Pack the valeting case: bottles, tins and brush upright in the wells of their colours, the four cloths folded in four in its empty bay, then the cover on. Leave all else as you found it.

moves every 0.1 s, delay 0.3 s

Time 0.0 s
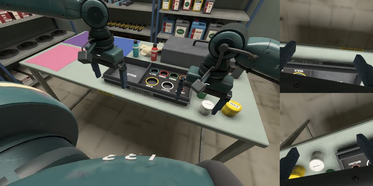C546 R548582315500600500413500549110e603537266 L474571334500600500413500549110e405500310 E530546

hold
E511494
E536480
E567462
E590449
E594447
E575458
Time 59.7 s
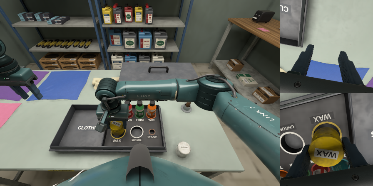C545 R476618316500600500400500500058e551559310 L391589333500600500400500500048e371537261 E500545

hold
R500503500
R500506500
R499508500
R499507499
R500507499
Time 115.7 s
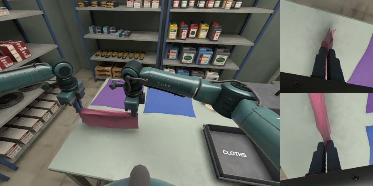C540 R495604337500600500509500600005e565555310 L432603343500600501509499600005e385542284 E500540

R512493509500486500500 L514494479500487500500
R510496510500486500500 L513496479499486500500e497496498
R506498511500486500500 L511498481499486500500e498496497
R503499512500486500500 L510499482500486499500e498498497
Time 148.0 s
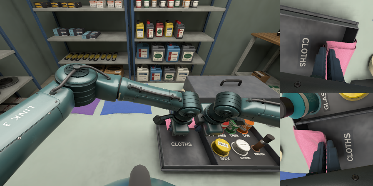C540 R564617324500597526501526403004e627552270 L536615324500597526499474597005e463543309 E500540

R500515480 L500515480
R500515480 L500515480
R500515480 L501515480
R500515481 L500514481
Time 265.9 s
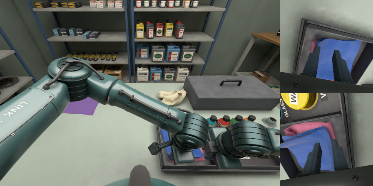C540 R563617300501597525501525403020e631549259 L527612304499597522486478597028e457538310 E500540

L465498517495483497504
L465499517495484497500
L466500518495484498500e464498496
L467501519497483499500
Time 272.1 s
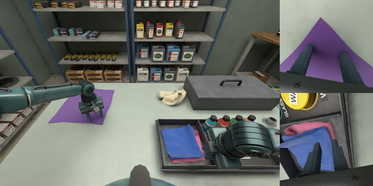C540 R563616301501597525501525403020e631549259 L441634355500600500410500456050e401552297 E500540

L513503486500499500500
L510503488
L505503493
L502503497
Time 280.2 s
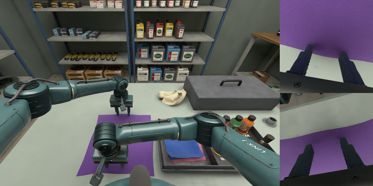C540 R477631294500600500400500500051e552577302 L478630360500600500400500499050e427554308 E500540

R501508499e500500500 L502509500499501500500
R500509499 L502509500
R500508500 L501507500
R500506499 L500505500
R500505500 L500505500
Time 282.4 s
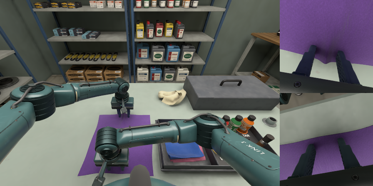C540 R477636294500600500400500499036e552579302 L478634360500600500400500500039e429556308 E500540

R500502500500500500493 L499502500499500501493
hold
R500502500500500500497
hold
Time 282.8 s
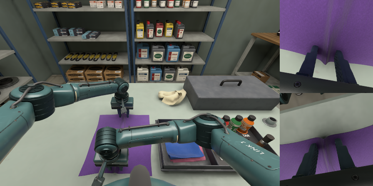C540 R477636294500600500400501499026e551579302 L478634360500600500400500499025e429557308 E500540

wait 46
R501502500499500501493 L500502500500500500493
hold
R500502500500500500500
L499502500500500500504
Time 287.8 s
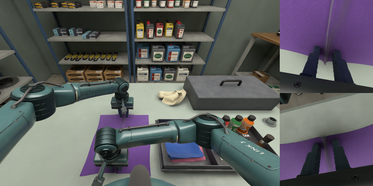C540 R477636294500600500400500499023e552579302 L478634360500600500400500500025e429557308 E500540

hold
L499502500500500500504
hold
hold
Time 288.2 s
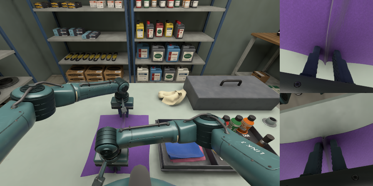C540 R477636294500600500400500499017e552579302 L478634360500600500400500500019e429557308 E500540

R500502500500500500494 L500502499500500501493
hold
R500502500500500500496 L499502500500500500497
L499502500
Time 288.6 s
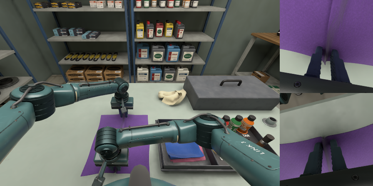C540 R477636294500600500400500499016e552579302 L478634360500600500400500500013e429557308 E500540

L500502500499500500505
R500502500500500500497 L500502500499500500497
L500502500500500500500
R500502500500500500497 L499502499500500500497
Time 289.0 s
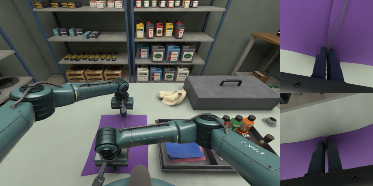C540 R477636294500600500400500499007e552579302 L478634360500600500400500500004e429557308 E500540

L499502499500500500497
hold
R501502500499500500504 L500502500
L500502500500500500504
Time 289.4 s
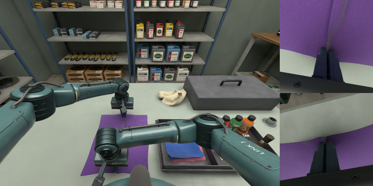C540 R477636294500600500400500499002e552579302 L478634360500600500400500500003e429557308 E500540

hold
hold
hold
hold
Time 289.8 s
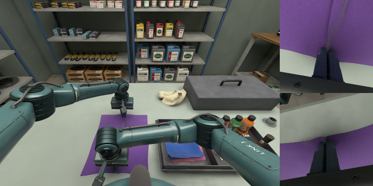C540 R477636294500600500400500499002e552579302 L478634360500600500400500500003e429557308 E500540

R500497500 L499496499
R499490499 L497490499
R498481499 L496481499e493486502
R497475499501500500500 L496475499
R497472498 L495472499499499501500
R497471498 L494472498
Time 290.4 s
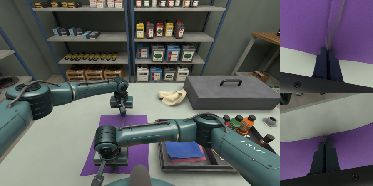C540 R477632294500600500400500499002e551577302 L477630360500600500400500500003e427554308 E500540

R497471499 L494471498500499500500
R496470499 L495471498
R496470498e493479508 L494471498
R495472498500499500500e493471510 L493471499
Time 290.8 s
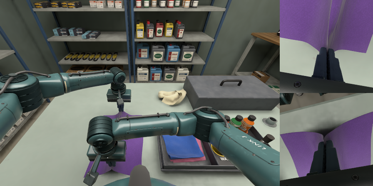C540 R475619293500600500400500499002e549573304 L475618359500600500400500499003e422547308 E500540

R491473499500499501500e491475507 L489473500499499501500
R486475500500500502500 L486474500499499502500
R482478501500500503500 L482477501500500504500
R478481501500501505500 L479481501500501505500
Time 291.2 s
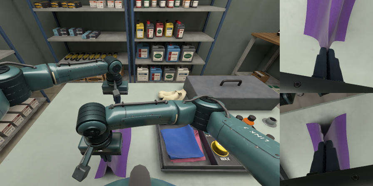C540 R473607293499600501400499498002e546563308 L471605358499600500400499498003e418541307 E500540

R476483502500501505500e486485501 L478484502500501505500
R477486502500501505500e488480502 L479486502500500505500e494488497
R483489501e491485501 L484489502500500504500
R489493501500500502500 L490492501
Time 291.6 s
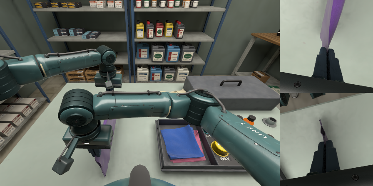C540 R464598293494600500400494499002e539558308 L463596359493600500400493499003e414536305 E500540

R494496501500500502500 L494496501
L498499501500500501500
L500500500
hold
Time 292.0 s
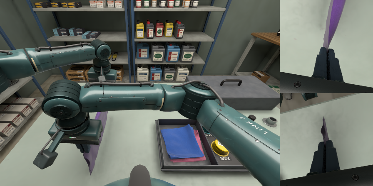C540 R458594294490599500401490500002e536553308 L458592359490599500401490499003e413533305 E500540

L500500500
hold
hold
hold
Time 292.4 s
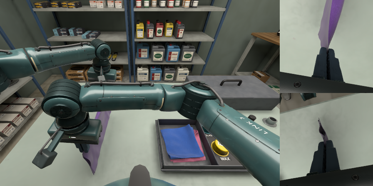C540 R458594294490599500401490500002e536553308 L458592359489599500401489499003e413533305 E500540

hold
hold
hold
hold
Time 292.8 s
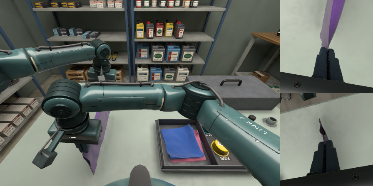C540 R458594294490599500401490500002e536553308 L458592359489599500401489499003e413533305 E500540

hold
hold
R503505500500500501500 L503505500500500501500
R506511501500500502500 L506511501500501502500
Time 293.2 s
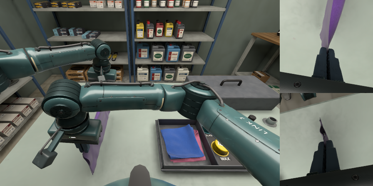C540 R458594294490599500401490500002e536553308 L458593359489599500401489499003e413533305 E500540

R510515501499500503500 L509516501500501502500
R512516501 L512517500500500502500
R514517501500500502500 L514516500500500502500
R516517500 L516516500
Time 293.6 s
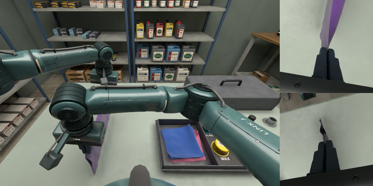C540 R461598294487599500401487500002e540557308 L460597360487599500401487500003e416535306 E500540

R517516500500499501500 L517517500501500501500
R517515500500499501500 L517516500501500501500
R517516500500500502500 L518516499500500501500e518505505
R517516500 L518515500500500501500
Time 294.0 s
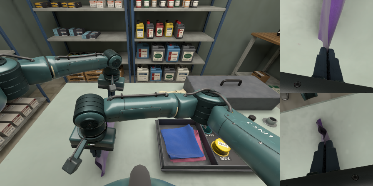C540 R467606294485599500401485499002e549561309 L467604360485599500401485500003e422539308 E500540

R518516501 L518515500
R518515501500500501500 L517516500500500501500
R517515500 L517516500500500502500
R517516499499500501500 L517516500
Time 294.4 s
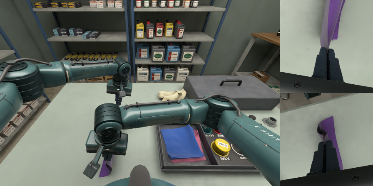C540 R475613294483599500401483499002e558566308 L475611360483599500401483500003e429542310 E500540

R517516500500500501500 L517515500501501501500
R517516500500500502500 L517515500501500501500
R517516501e521504495 L517516500500500501500
R517516500500500501500 L517516500500500501500
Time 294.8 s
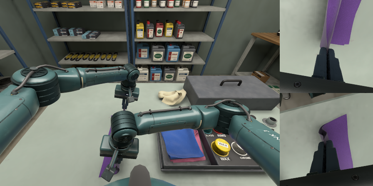C540 R482620294481598499402481499002e567570306 L482618360481598500402481500003e438546311 E500540

R517515501500500501500 L517516500500500502500
R518516500500500501500 L518515500
R517515500500500501500 L518515500
R516514500500500501500 L516514500501500501500
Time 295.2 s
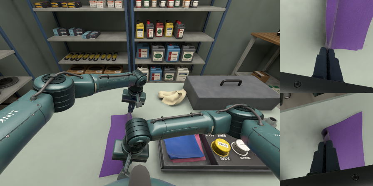C540 R490626294480598499402480499002e576572303 L489625360479598500402479500003e448551310 E500540

R512512500500500501500 L512511500
R509508500 L509508500
R504504500 L504504500
hold
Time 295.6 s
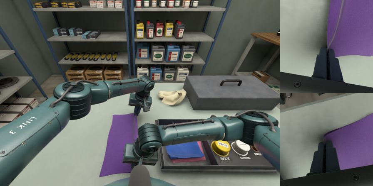C540 R497633294478598499402478499002e583574300 L496631360478598500402478499003e458556308 E500540

hold
hold
R500500500500500500518 L500500500500500501518
hold
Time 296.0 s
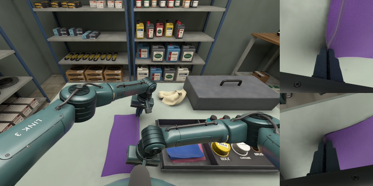C540 R498634294478598499402478499002e585574299 L497632360478598500402478499003e459557308 E500540

hold
hold
R501500500 L501500500
R503499501 L503499500
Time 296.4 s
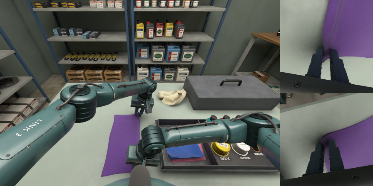C540 R498634294478598499402478499020e584574299 L497632360477597500403477499021e460557308 E500540

R505498501 L505498500
R507496500 L507496500
R508494500 L509494500
R510492500 L510492500
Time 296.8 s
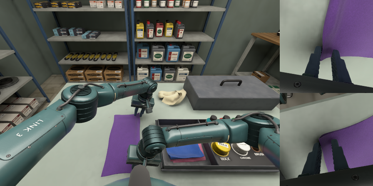C540 R499633294478598499402478499020e586574299 L498631360477597500403477499021e461557308 E500540

R510490500 L510490500
R509488499 L508487501
R507485500 L507485500
R505484500e505488503 L505484500
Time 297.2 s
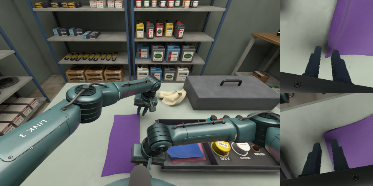C540 R503630294478598499402478499020e590572298 L502628360477597500403477499021e465556307 E500540

R503484500 L503485500
R502490500500500500500 L501490500
hold
L500500500
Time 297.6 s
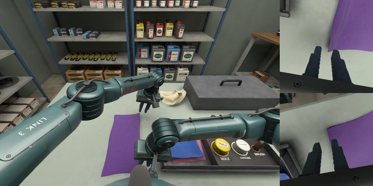C540 R505623294478598499402478499020e592567299 L505621360477597500403477500021e466552307 E500540

hold
L500500500
R500500501500498500500 L496500499499502499500e491495502
R500499503501495499503 L491500497499505498503
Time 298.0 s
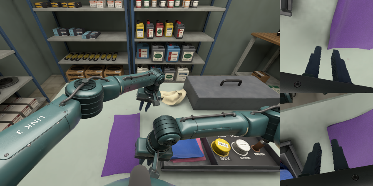C540 R505622294478597500403478499020e593567299 L505621360477597500403477500021e466552307 E500540

R500499506501492498500 L484499494499509498500
R501499507501489497500 L478499491498512497505
R502498509502486496500 L473499490498514496500
R502497510502484496505 L471498489498515496503
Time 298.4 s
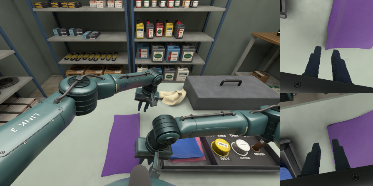C540 R505622296479598499403479492023e592566300 L501620358479598501402479507024e457550310 E500540

R501497511502484496500 L470498488498515496500
R501498510502484496503 L471498487497516496500e458492497
R502498510502484496500 L471498487497516496500
R502498510502484496503 L470498488498516496505
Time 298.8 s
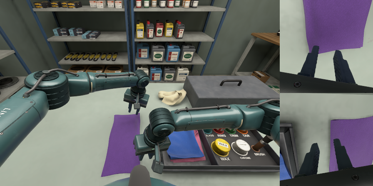C540 R506621300485599497406485470028e589562302 L489620354486599503405485529029e437547311 E500540

R501498510502484496500 L470499488498516497500
R501498511502484496503 L470498488497516497503
R501499511502484496500 L471498488497515496500
R500499511502485496500 L472498488498515496503
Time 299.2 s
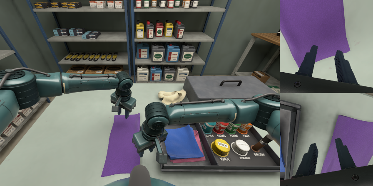C540 R507621304492600497415491448034e586559304 L476619348492600503415492551034e419545307 E500540

R499500511502485496500 L476500485498516496500
R499500511502484497505 L482501484498516497500
R498501512502484498500 L489502486498516498500e486497492
R497502513501484499500e493494504 L494503489499516499504
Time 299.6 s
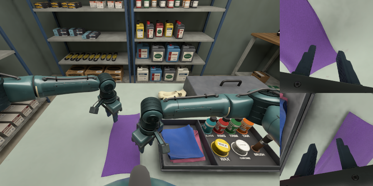C540 R507620309498600498430497429037e582557306 L464618343499600501429498570040e405545301 E500540

R496502513500483499500 L498503490499516500500
R495502514501483500504 L500503490500516500500
R494504513500484500500 L502505489500517500500
R494505513500484500500 L504505488500517500504
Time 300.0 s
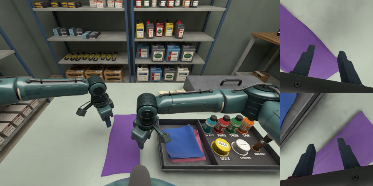C540 R506620315500600500449500414042e579554308 L461619337501600500448501585044e400543298 E500540

R493505513500484500500 L505505488500516500500
R493506513501484500504 L506504488500516500500
R493506513501483500500 L506505488500516500500
R493506512500484500500 L506506488500516500504
